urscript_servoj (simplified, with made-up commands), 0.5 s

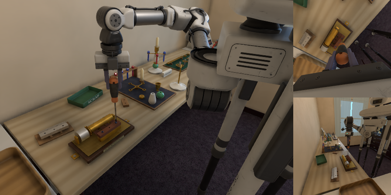R joints 80 110 -70 132 119 -91 116, 558 -38 1040, -1 2 -100, -87 -50 0, 31. Torso joints 626. Base. Camera 277 458 1348, 25 -81 -54, -95 -32 5
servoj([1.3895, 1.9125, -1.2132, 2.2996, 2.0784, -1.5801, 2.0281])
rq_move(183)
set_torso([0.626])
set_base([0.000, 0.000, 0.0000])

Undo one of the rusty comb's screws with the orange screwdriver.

servoj([1.3880, 1.9125, -1.2273, 2.3030, 2.0692, -1.5682, 2.0661])
rq_move(252)
